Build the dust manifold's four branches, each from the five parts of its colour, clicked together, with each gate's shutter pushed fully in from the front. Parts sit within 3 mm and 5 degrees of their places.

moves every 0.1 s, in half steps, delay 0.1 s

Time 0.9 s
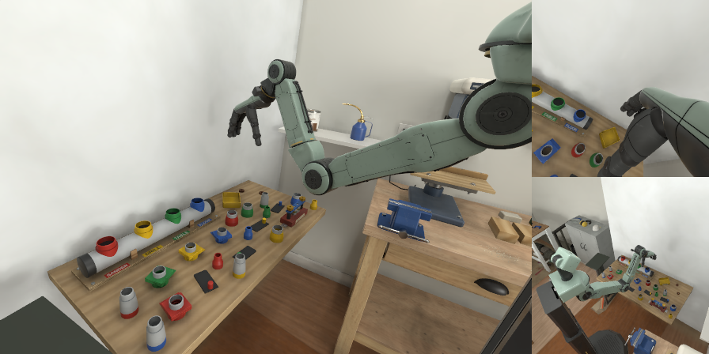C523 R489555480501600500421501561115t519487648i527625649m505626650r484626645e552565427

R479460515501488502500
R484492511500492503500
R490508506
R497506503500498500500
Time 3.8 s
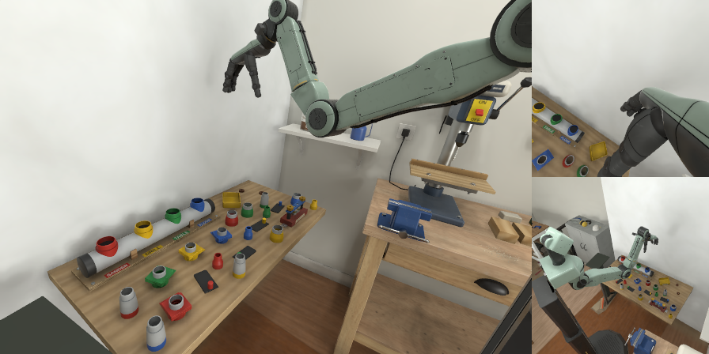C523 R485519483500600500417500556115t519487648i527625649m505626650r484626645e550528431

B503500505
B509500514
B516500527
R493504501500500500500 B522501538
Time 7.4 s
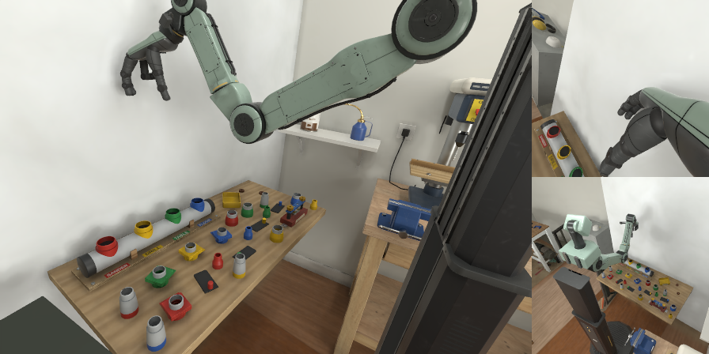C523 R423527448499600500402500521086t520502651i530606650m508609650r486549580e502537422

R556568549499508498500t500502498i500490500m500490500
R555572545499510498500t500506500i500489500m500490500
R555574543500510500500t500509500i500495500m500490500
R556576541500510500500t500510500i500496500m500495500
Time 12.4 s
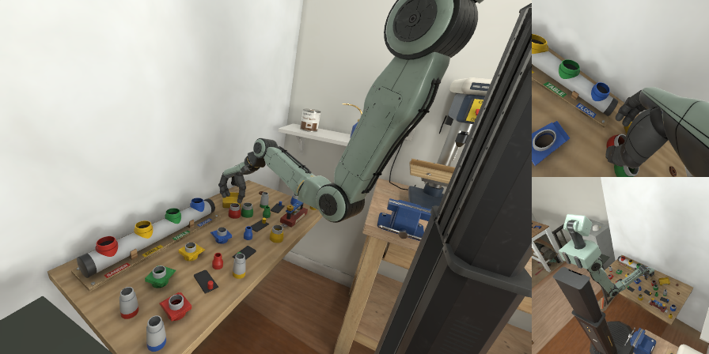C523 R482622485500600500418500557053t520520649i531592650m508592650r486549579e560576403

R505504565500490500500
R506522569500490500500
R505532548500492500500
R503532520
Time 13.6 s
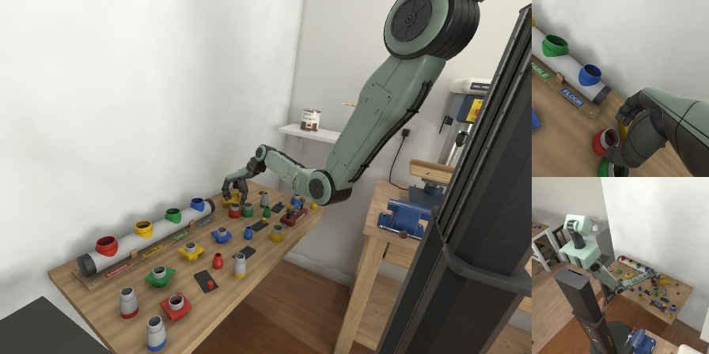C523 R483637498501600500414501550053t520520649i531592650m508592650r486549579e556572414

R500528500
R502520499
R500510500
hold
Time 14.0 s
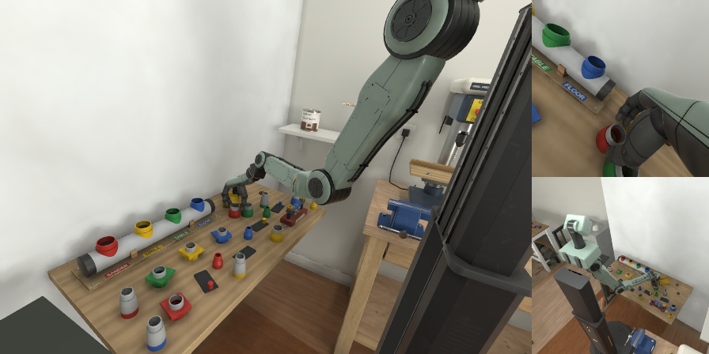C523 R484642499501600500414500550053t520520649i531592650m508592650r486549579e556572415

hold
hold
R500504500t500505500i500497500m500496500
R500508500t500506500i500496500m500495500
Rt500506500i500496500m500495500
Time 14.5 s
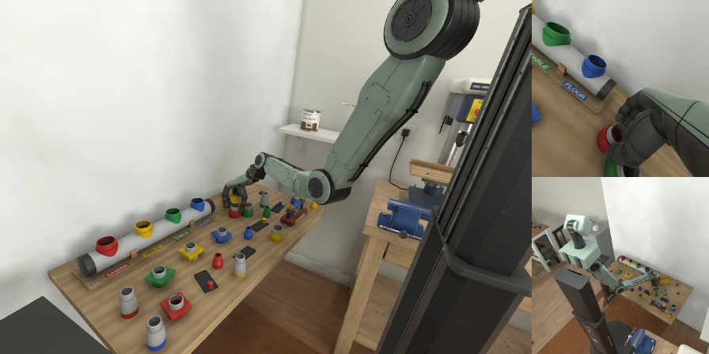C523 R483642499501600500414500550047t520523649i530590650m508589650r486549579e556571415

Rt500505500i500496500m500495500
Rt500504500i500496500m500495500
Rt500504500i500496500m500495500
Rt499500500i500496500m500498500
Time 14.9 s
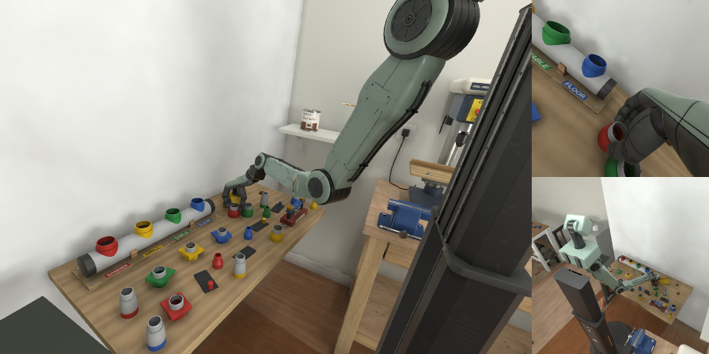C523 R483642499501600500414500550038t520527649i531585650m508584650r486549579e556571415

Ri500496500m500501500
Rt500508499i500498500m500496499
Rt502524494i499492498m500489496r500500497
Rt504537488i498485496m499483494
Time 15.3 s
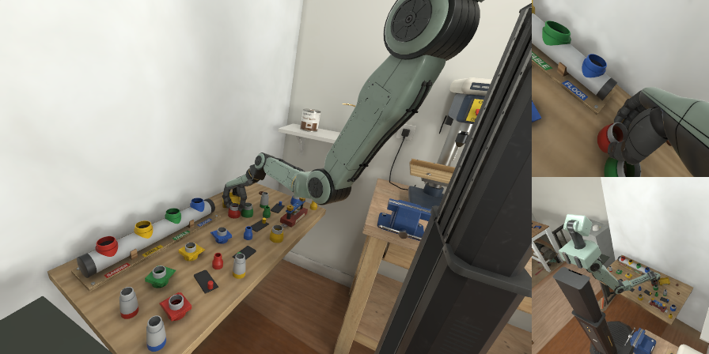C523 R483642499500600500414500550035t519529649i531583650m508583650r486549579e556571415

R499496498t504539486i498483495m499481492r500500496
R498476494t504538486i498481495m499479492r500500497
R495452489m499478491r500500497
R480438462i498481494r500501497
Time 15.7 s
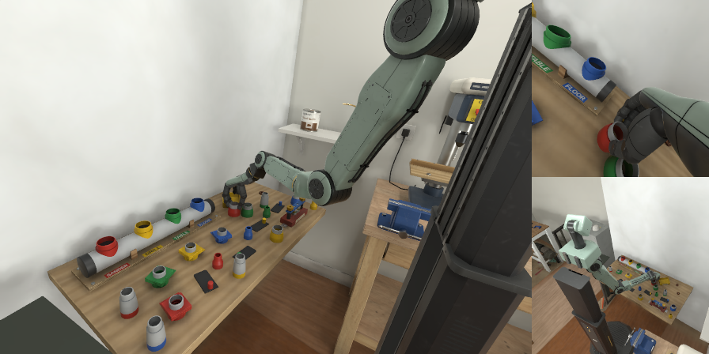C523 R483637497500600500414500550033t519531648i531583650m507583650r486549574e556572413

R466436435r500501497
R456444419
R446452415498500501500r500501497
R442460414
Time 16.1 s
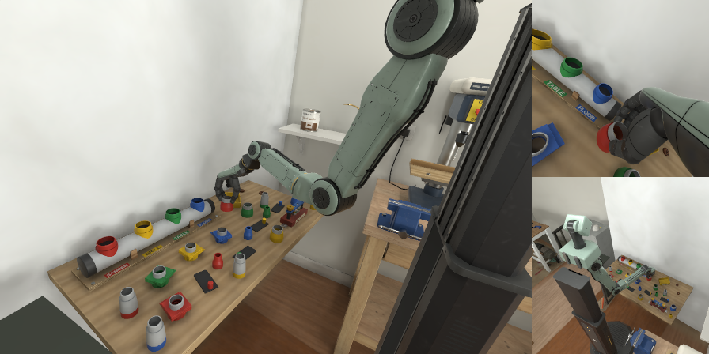C523 R473624481500600501414500550032t519531648i531583650m507582650r486550571e557575404

R441466416r500501497
R437468417
R433468418
R431472419
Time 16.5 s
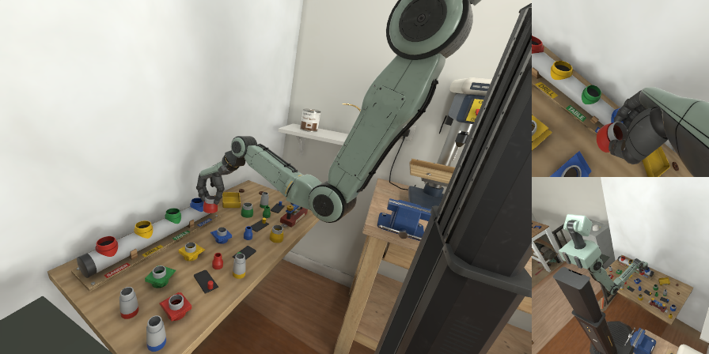C523 R460617463501600500414500551032t519531648i531583650m507582650r486551568e554575399

R429474420
R428476422
R424478425
R422480425
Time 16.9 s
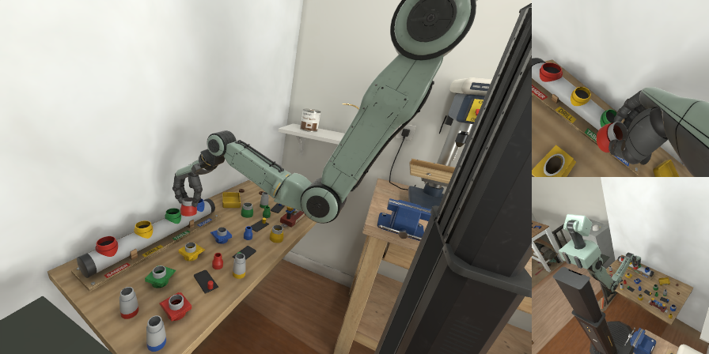C523 R443612445501600500414500550032t519531648i531583650m507582650r486551568e547574397

R420482426
R419486428
R417488429
R416490431
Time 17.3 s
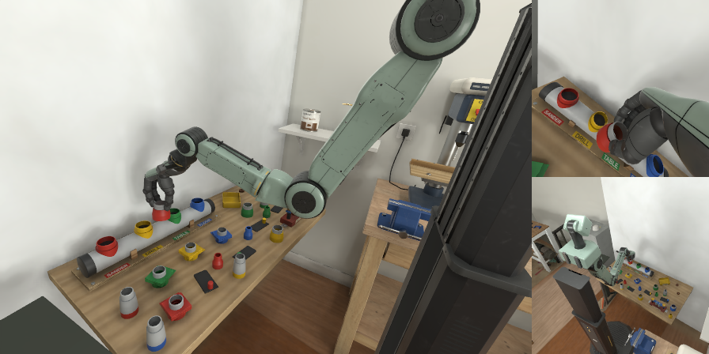C523 R425609429501600500414501550032t519531648i531583650m507582650r486551568e534569395

R414492434
R413498436
R411504439
R420512449
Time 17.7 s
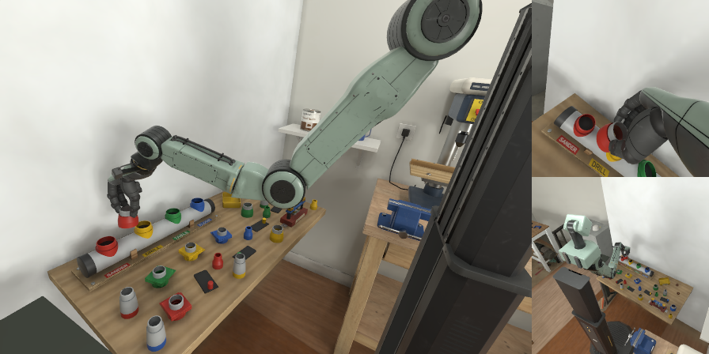C523 R405608415501600500414501550032t519531648i531583650m507582650r486551568e518561391

R433520460
R456526474
R476526488
R493518496
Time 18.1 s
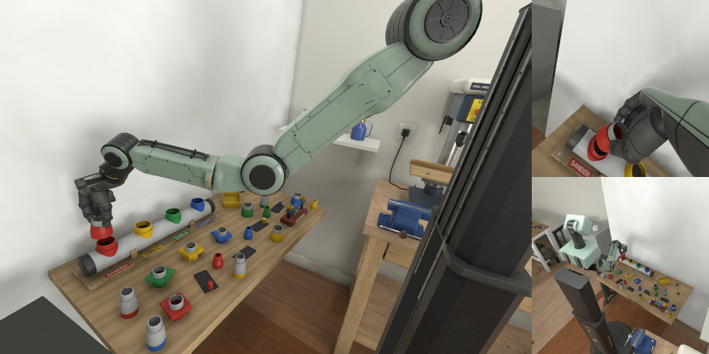C523 R395614408501600500414501550032t519531648i531583650m507582650r486551568e508554389

hold
hold
Rt505536487i497480494m501479491r500501500
hold
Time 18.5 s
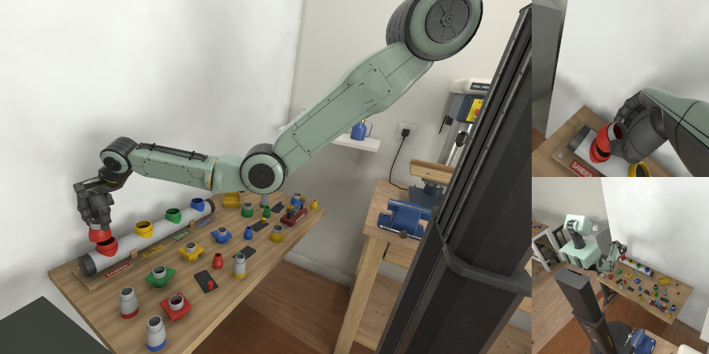C523 R394614408500600500414500550032t519531648i531583650m507582650r486551568e508554389

hold
R499498502
hold
R501500502
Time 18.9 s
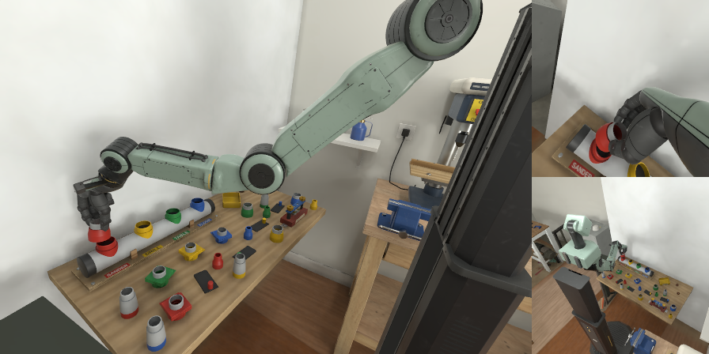C523 R394614408500600500414500550033t520531648i531583650m509583650r486552568e508554389

hold
hold
hold
R513500494514500498500
R523500492524500498500
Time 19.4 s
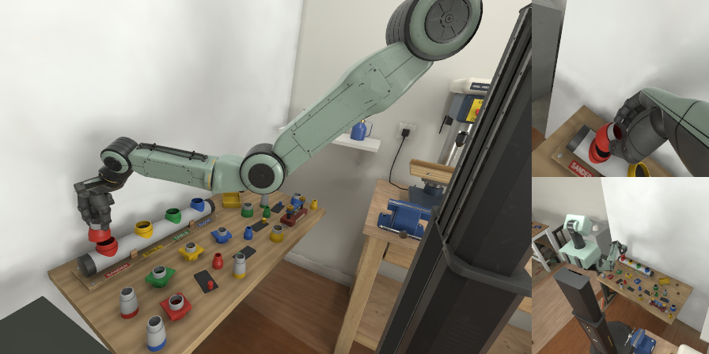C523 R395614409500600501414500550033t520531648i531583650m509583650r486552568e509555388

R518500491518500497500
hold
hold
R499500502
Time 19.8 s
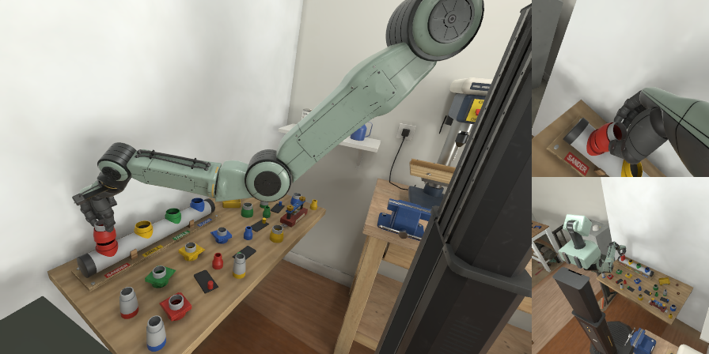C523 R398614407502599512414496550033t520531648i531583650m509583650r486552568e511556386

R499500502
R500508500
R500516500
R500518500
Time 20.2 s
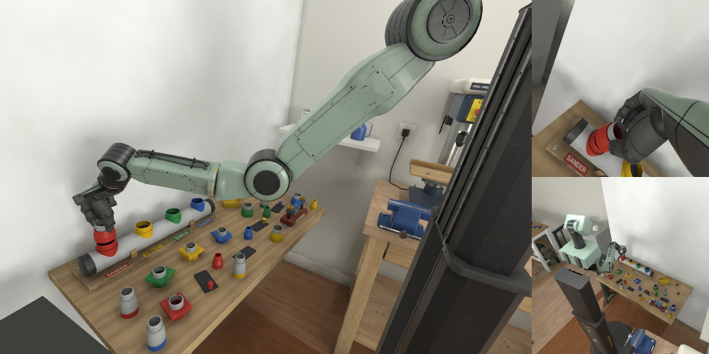C523 R398616408502599512414496550033t520531648i531583650m509582650r486552568e511556386

R498516501
R498512501
R502508499
hold
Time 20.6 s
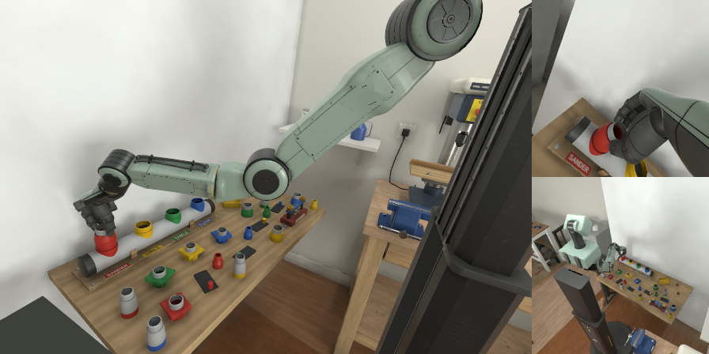C523 R397619408502599512414496550033t520531648i531583650m509582650r486552568e510556386

R500500500t506537487
hold
hold
R500508500
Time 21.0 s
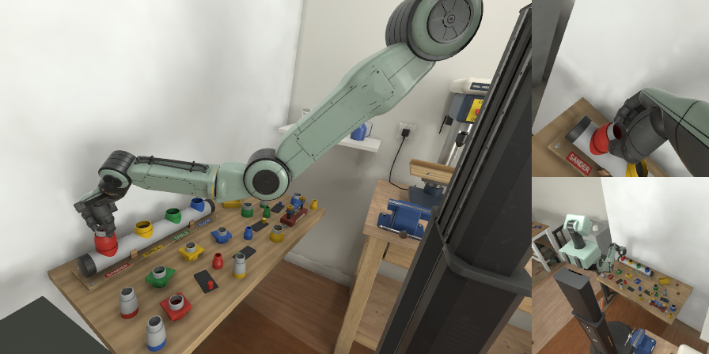C523 R398619408502599512414496550033t521531649i531583650m509582650r486552568e510556386

R500516500
R502522499
R502526499
R504536501499500498500
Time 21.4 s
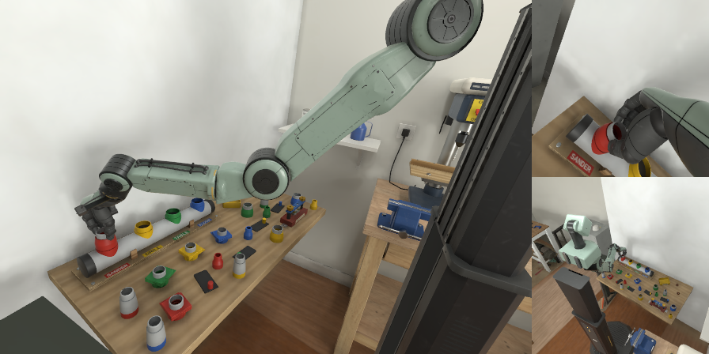C523 R398622408502599512414495550033t521531649i531583650m509582650r486552568e510555386

R506546500
R504546501t503538486i498482495m499481493
R504544501
R504532501
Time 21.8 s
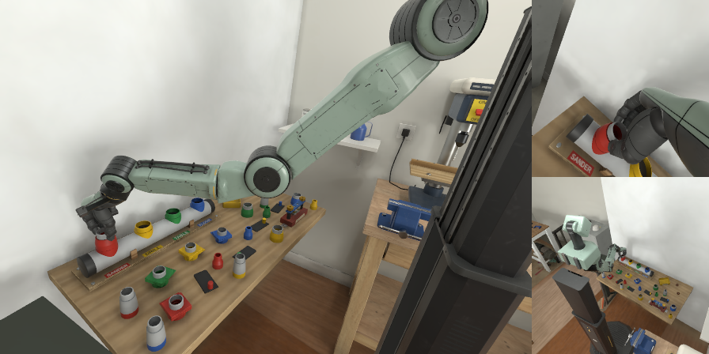C523 R398622408501599512414495550033t520530648i531582650m508582650r486552568e509554386

R502518501
R501510502
R501502502
R501498502500500500500
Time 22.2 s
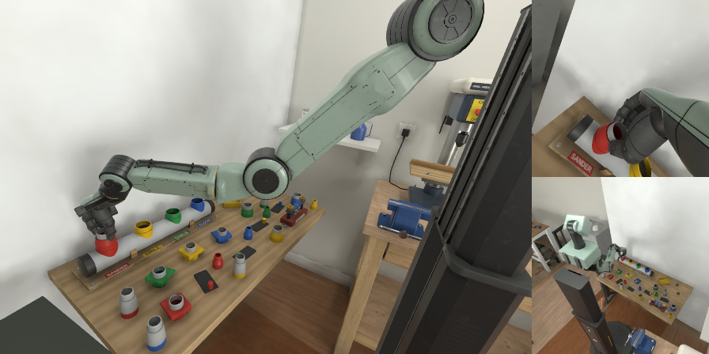C523 R398622408502599512414496550032t520530648i532582650m508582650r486552568e510555386

R501496502
hold
hold
R499498502t501520495i498491498m499490497
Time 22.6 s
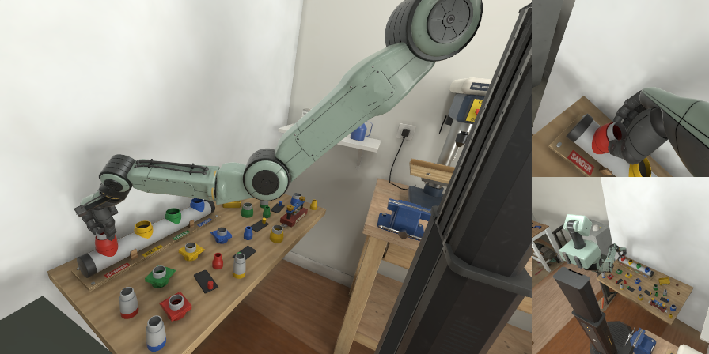C523 R398622408502599512414496550032t520531648i532582650m508582650r486552568e510556386

R499500502t499500500i500499500m499500500
Rt500499500i500501500m500501500
Rm501502500
R501500502t500501500i500501500
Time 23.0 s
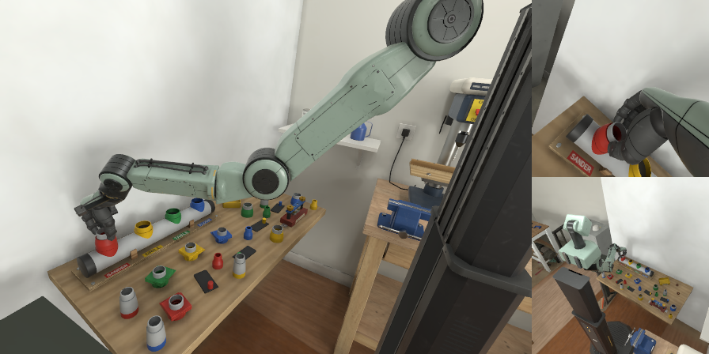C523 R397622408502599512414496550037t521527649i532584650m508583650r486552568e510555386

Rt500501500i500501500m500502500
R502496499t500497499i500505500m500505500r500500501
R502488499t499493499i499508500m500508499r500498505
R502468499t499492500i499508500m500507500r500497508
R507452502500498500500t499495500i499504500m500504500r500497508
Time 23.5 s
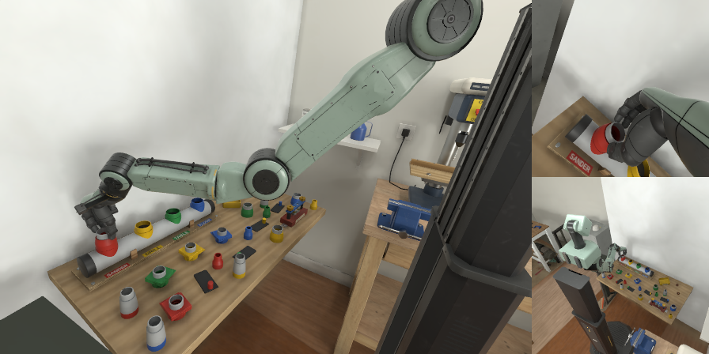C523 R398619408502599512414496550048t520523648i531590650m508590650r486550571e511556386

R530452513t500499500r500499506
R556464522499498498500i500499500r500500504
R572474530498496499500
R586480537498494501500
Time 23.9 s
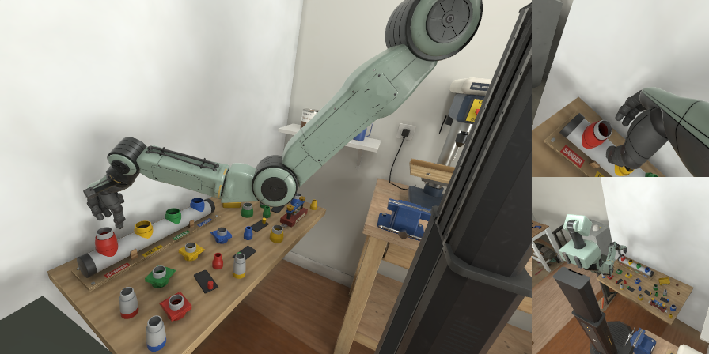C523 R406610411502599512413496549053t520520648i531592650m508592650r486549579e521563388

R598490540498494501500
R602498543498496499500
R602502543497496497500
R602504543496494499500
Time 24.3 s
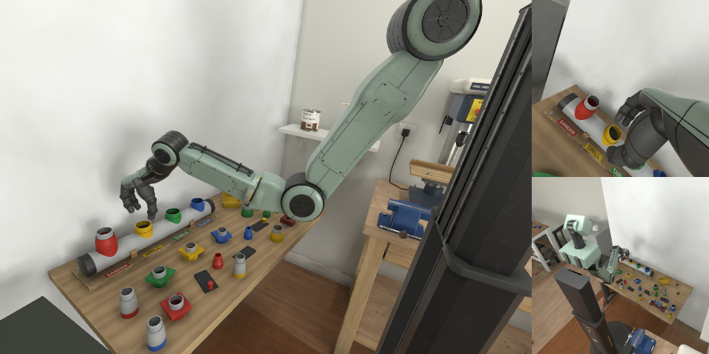C523 R427607420500600510411496545053t520520648i531592650m508592650r486549579e540572390

R602506543496494499500
R602508543498494499500
R601508544498494499500
R602510543498494499500
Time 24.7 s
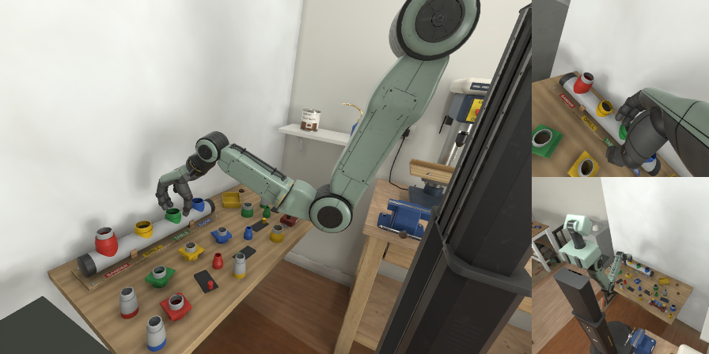C523 R450608429499600507409497541053t520520648i531592650m508592650r486549579e559577389

R602512543498494499500
R601512544497494497500
R600514542497494497500
R600516542498496499500
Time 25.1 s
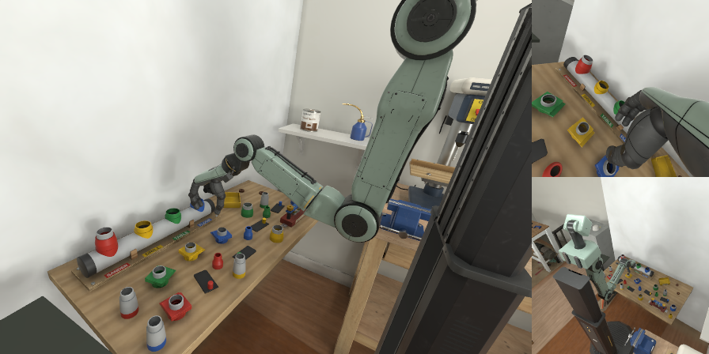C523 R472610438499600505407498536053t520520648i531592650m508592650r486549579e573578384

R600516542498496499500
R600518542498494499500
R598520542498494499500
R596520541497496497500
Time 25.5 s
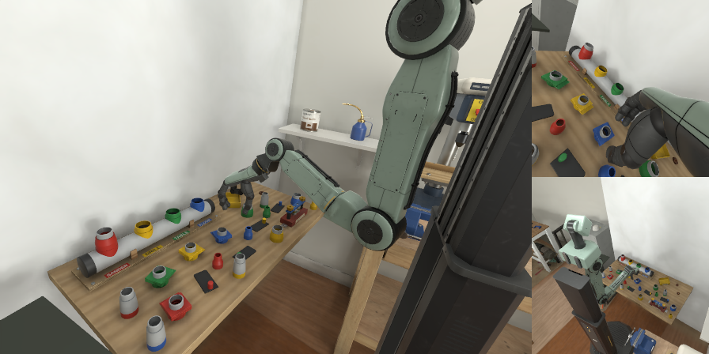C523 R494614447499600503405498532053t520520648i531592650m508592650r486549579e580578377

R593522539499496496500
R591528540499494498500
R589532539498496499500
R580534535497496497500
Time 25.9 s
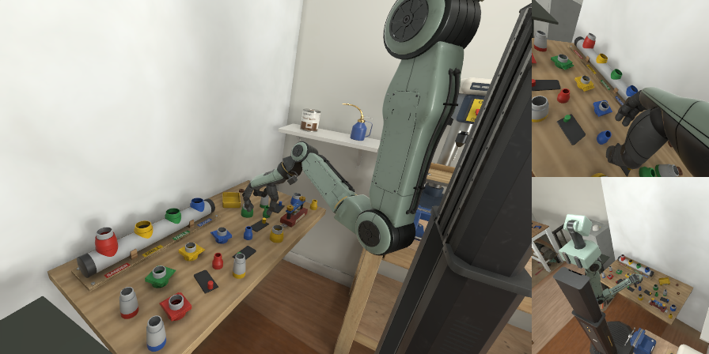C523 R515619456498600501404498528053t520520648i531592650m508592650r486549579e578578373

R566538530
R545538521499498496500
R523532510
R509516504
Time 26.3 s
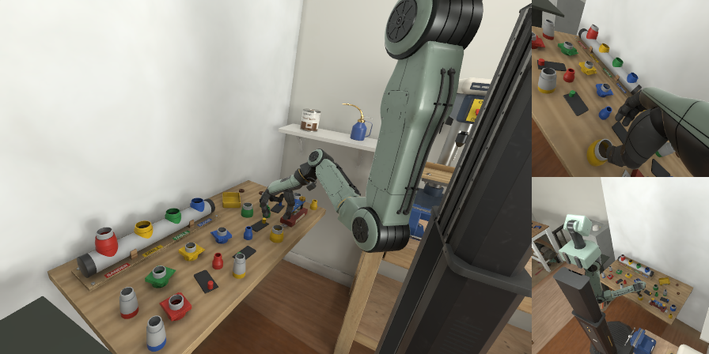C523 R528627461499600500403499526053t520520648i531592650m508592650r486549579e577578375

hold
hold
hold
hold
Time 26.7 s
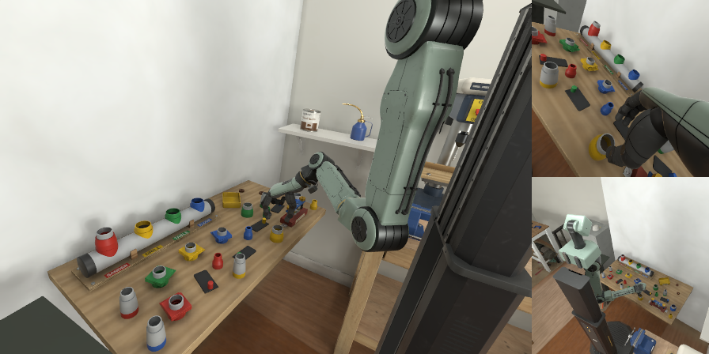C523 R528628461500600500404500526053t520520648i531592650m508592650r486549579e577578375

hold
hold
R499500498
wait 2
R500502500
R505512503
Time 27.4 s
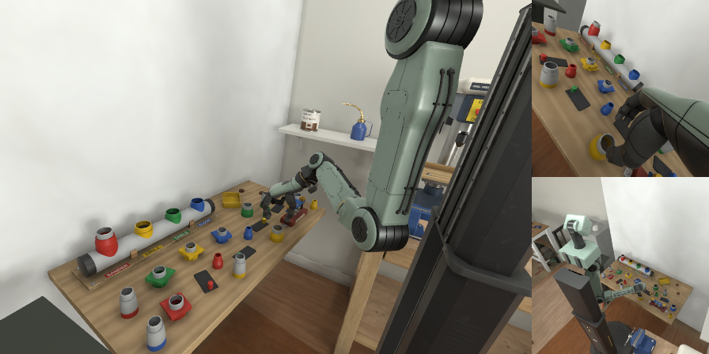C523 R528628461500600500404500526053t520520648i531592650m508592650r486549579e577578374

R511524503
R509536502
R502540501
R500536500
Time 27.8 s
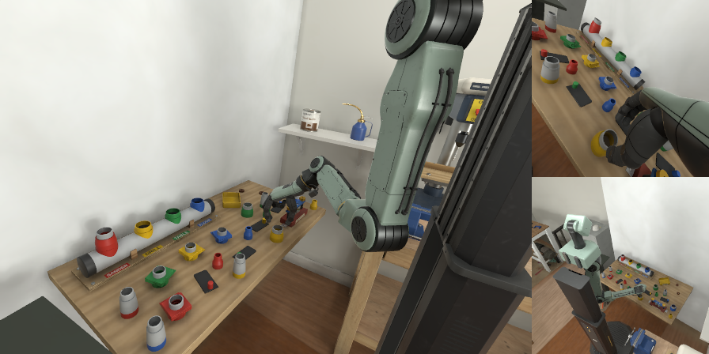C523 R530635462500600500404500526053t520520648i531592650m508592650r486549579e576578374

R500528500
R500522500
R500516500
R500510500
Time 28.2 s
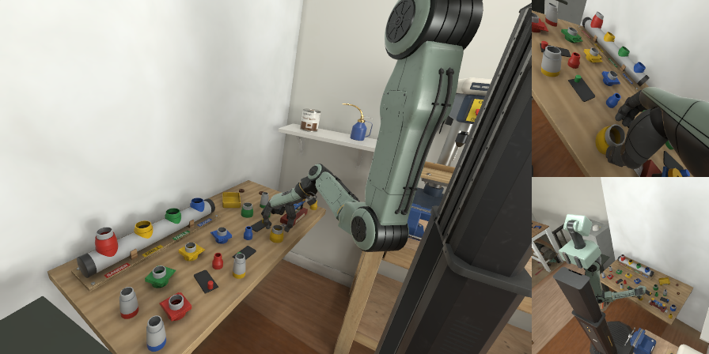C523 R530641462500600500403500526053t520520648i531592650m508592650r486549579e576578375

hold
hold
hold
R500502500t500503501i500496500m500496500
Rt500505501i500495500m500494500
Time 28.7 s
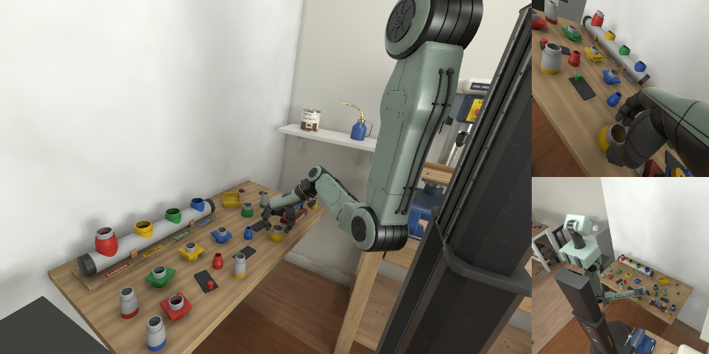C523 R530641462500600500404500526053t520520648i531592650m508592650r486549579e576578375

R500502500t500505500i500495500m500494500
Rt500505500i500495500m500494500
Rt500505500i500495500m500494500
Ri500495500m500494500
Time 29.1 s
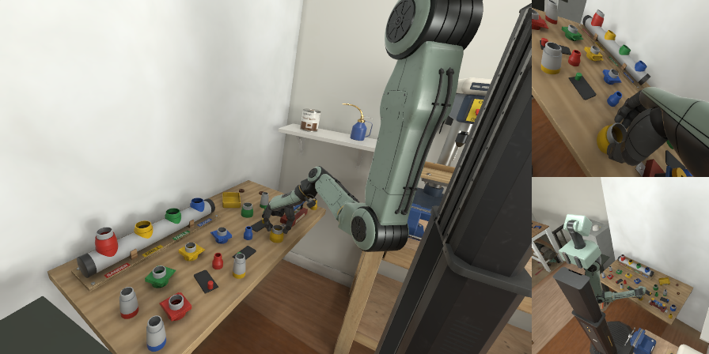C523 R530642462500600500404500526039t520526649i531585650m508584650r486549579e576578375

Rt499500500i500495500m500499500
Ri500495500m500500499
Rt500509498i499497499m500495498
Rt502524494i499492497m499488496r500500497
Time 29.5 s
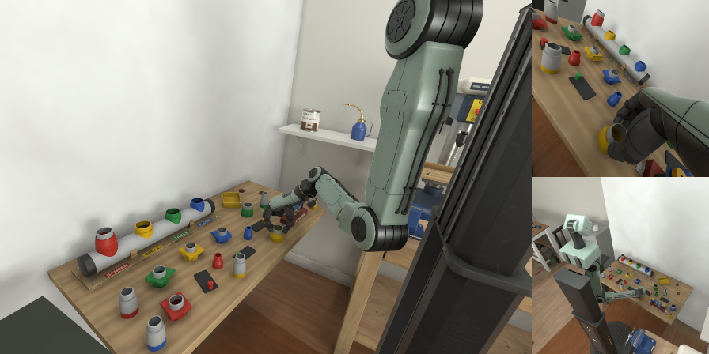C523 R530642462500600500404500526036t519526649i531580650m508582650r486549579e576578375

Rt503531491i498488496m499485495
R500496500r500500496
R498476499t503528492m499484494r500500497
R489454497r500500497
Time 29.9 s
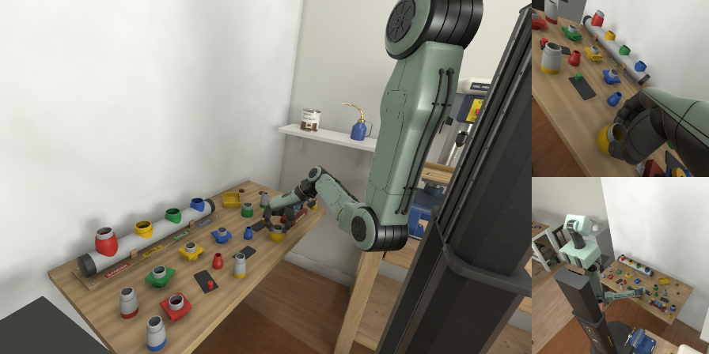C523 R530641462500600500404500526033t519529648i531580650m508582650r486549576e576578374

R462442489500502500500r500501497
R433440483500504500500t504529491i498486496m500483493r500501497
R418444478500506500500t504533490i498485496m500481493r500501497
R411452478499506502500t505537488i498483495m499479492r500501497
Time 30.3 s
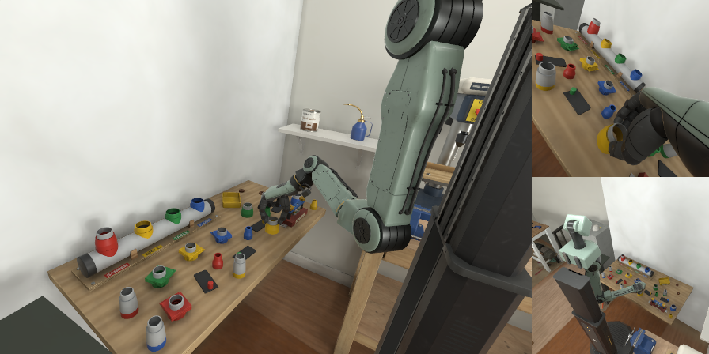C523 R519628459501600500404501528033t519529648i530580650m508582650r486550572e578578375

R407460477499506502500t505538487i498482495m499478491r500501497
R405464476501506502500i498482494
R405468476501506502500r500501498
R405468476499506502500
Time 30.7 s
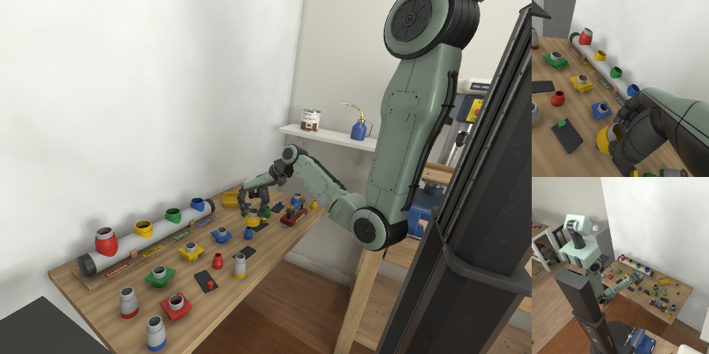C523 R499620454501600500406501533032t520530649i531580650m508582651r486551568e577578380

R405470476499506502500
R403474476501506502500
R405476476501506502500
R404478474499506502500
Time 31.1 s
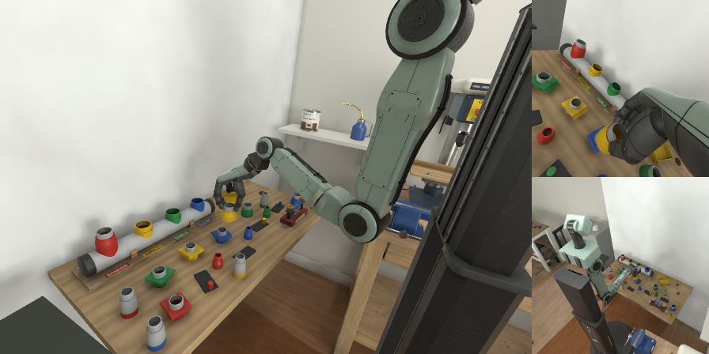C523 R477613448501600500407500538032t519529649i531580650m508582651r486552567e568578388

R402480474498506501500
R402480474500506500500
R400482475501506502500
R400486475501506502500
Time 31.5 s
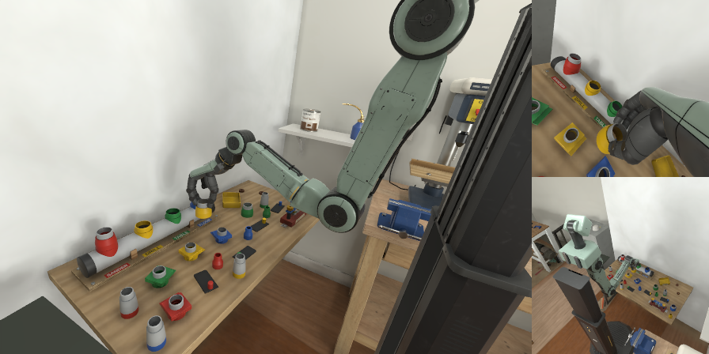C523 R455609443501600500409501542032t519529649i531580650m508582651r486552567e554576394

R402488474501506502500
R402492474501506502500
R403498476501506502500
R403504476501506502500
